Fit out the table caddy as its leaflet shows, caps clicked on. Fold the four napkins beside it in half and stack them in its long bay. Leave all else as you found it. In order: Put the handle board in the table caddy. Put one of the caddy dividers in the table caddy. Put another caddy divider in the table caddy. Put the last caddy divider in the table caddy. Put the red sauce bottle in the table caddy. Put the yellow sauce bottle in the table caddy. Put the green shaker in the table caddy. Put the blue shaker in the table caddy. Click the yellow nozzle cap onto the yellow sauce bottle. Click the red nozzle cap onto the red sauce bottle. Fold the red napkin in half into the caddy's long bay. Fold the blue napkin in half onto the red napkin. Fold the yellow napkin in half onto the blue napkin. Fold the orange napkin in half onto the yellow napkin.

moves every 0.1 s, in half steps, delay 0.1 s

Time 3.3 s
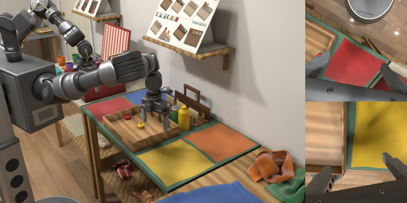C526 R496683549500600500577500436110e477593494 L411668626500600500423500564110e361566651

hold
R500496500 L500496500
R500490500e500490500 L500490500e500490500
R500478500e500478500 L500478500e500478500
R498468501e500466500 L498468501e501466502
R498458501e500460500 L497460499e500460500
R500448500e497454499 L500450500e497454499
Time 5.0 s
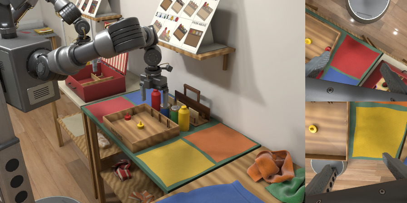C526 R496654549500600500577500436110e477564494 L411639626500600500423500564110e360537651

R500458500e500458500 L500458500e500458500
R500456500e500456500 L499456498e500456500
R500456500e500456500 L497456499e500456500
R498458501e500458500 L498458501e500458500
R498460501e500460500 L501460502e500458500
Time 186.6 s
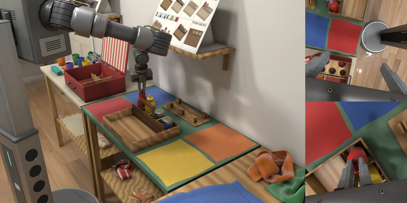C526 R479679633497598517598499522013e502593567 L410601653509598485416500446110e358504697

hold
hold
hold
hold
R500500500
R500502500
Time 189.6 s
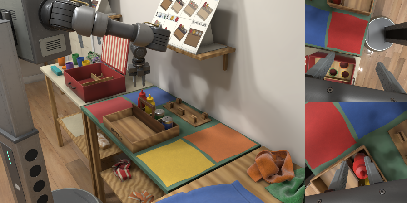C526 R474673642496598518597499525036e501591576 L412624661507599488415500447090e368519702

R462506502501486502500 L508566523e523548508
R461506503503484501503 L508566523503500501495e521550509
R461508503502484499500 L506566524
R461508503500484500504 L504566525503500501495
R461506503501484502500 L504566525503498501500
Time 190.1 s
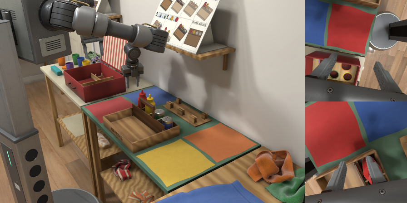C526 R464675642493598518593499538047e499594579 L414641668506599490416500446075e373533704

R460506501501484502503 L508566523503500501495
R462508500501484502500 L508568523503500501500
R460508501501486502503 L509568520503500501497e509566509
R462508500501486502500 L505568518e506570508
R462512502502486499500 L506568515502500499496e504572507
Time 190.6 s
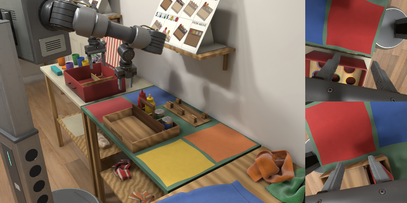C526 R454677643489598518587500550053e496597583 L416659673504600492416499446067e376549706

R470518500502490499500 L505568513e499578507
R478526496500494500500e495510503 L506568511502500499497e493582508
R482534492e491516500 L506570511e491582505
R485538490 L507570510500500500497e491582500
R486540491 L506570511e492570498
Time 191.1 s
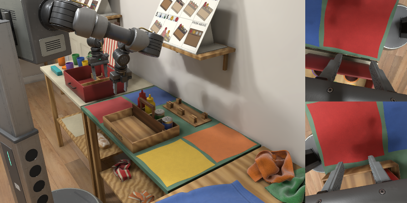C526 R448684641489598517584500554053e493601584 L418677676504600493416500446057e375570708

R487538493 L506568511e499560489
R486536491 L506562511e497556490
R490528494 L505550509502500499497e492552493
R492522493 L503540505e492546493
R495512498 L502526504e496526493
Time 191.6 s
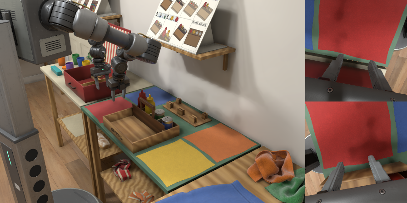C526 R445692640489598517584500554053e491607583 L419692679504600493416500446054e373584705

L501512502e500510496
R499504498 Le500502500
hold
hold
R498498501 L500500500
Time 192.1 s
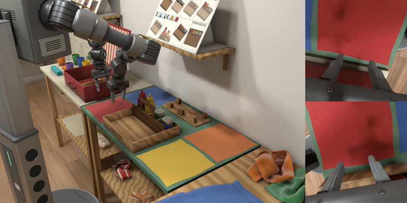C526 R445693640489598518584500554053e491608582 L419694679505600493416500446054e373585705

L498500501500498500500 B500500499
R496500502 B500500497
L496500500 B501500495
R496500502500498500500 L494500501 B501500493
R496500505 L492500502498498501500 B501500491
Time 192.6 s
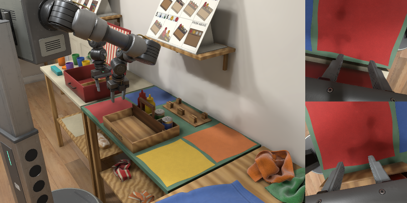C526 R445693639489598518584500554053e491608582 L420694679505600493415500447054e375585705

R494500506500498500500 L491500505 B501500489
R490500507500496500500 L487500505500496500500 B501500487
R490500510 L483500507 B501500485
R487500514500496500500 L481500508500496500500 B501500484
R485498515500494500500 L479500511500494500500 B502500482
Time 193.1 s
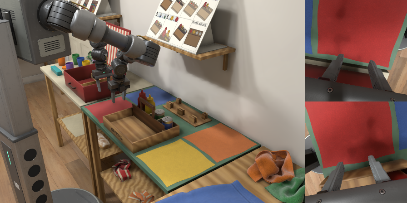C526 R446693637489598518585500552053e489608578 L421694677504600493414500448054e378585707

R486500516500492500500 L475500513500492500500 B502500481
R485500519500494500500 L475500513500494500500 B502500480
R482500521500494500500 L472500515500494500500 B502500479
R480498522500492500500 L469498514500492500500 B502500477
R478500523500490500500 L467500515500490500500 B502500476
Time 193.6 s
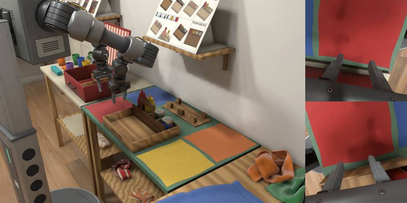C526 R447693636489598518586500551053e487609575 L422694677504600493414500449054e382585711

R478500523500492500500 L467500515500492500500 B503500476
R477500526500492500500 L465500519500492500500 B503500476
R478500527500490500500 L466500521500490500500 B503500475
R477500528500490500500 L465500519500490500500 B502500475
R478498527500490500500 L462500518500490500500 B502500475
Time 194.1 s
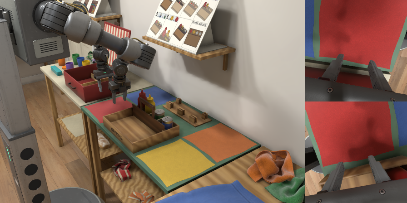C526 R447694636489598518586500551053e484609572 L423694676505600493414500450054e388585716

R478498527500490500500 L463500520500490500500 B502500475
R477500528502490499500 L462500518500490500500 B503500475
R476500527500490500500 L465500519500490500500 B503500476
R477500528500490500500 L464500521500490500500 B502500477
R477500528500490500500 L463500520500492500500 B502500477
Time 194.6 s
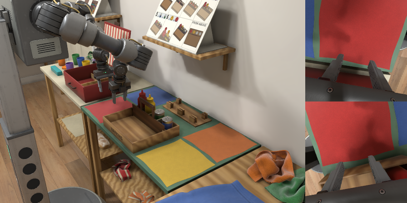C526 R447693636489598518586500551053e480609570 L423694676505600493414500449054e392585720

R477500526500492500500 L462500518500492500500e475494520 B502500478
R479498525500492500500 L466500518500490500500 B502500479
R482500526500492500500 L471498518500490500500 B502500481
R481500524500492500500e490492528 L470500516501492502500 B502500482
R481500524500492500500 L470500516501492502500 B502500483
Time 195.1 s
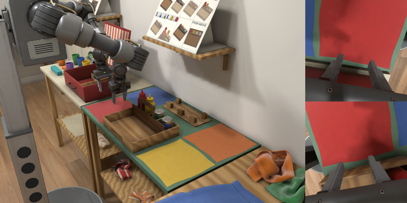C526 R447693636489598518586500551053e477609570 L423694677505600493414500449054e397584723

R484498520500492500500 L474500514500494500500 B501500485
R485498519500494500500 L475500513500494500500 B501500487
R486500516502494499500 L477500512500494500500 B501500489
R488500516502494499500 L481500510500494500500 B501500491
R491500514500496500500 L484500508 B501500493
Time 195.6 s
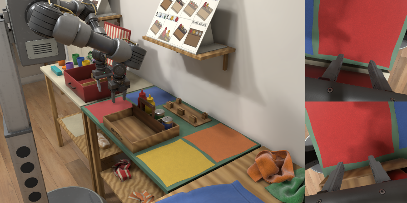C526 R446693637489598518585500552053e474608570 L421694678505600493415500448054e398584725

R492500511500496500500 L486500508500496500500 B501500494
R491500509 L488500507
R495500507500498500500 L491500505500496500500
R495498507500498500500 L493500504
L495500503
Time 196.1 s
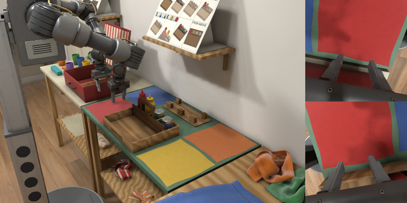C526 R445693639489598518584500554053e473608572 L420694679505600493416500447054e397584727

R496500502 L496500502
hold
R500500500
hold
hold
R500506500 L500506500
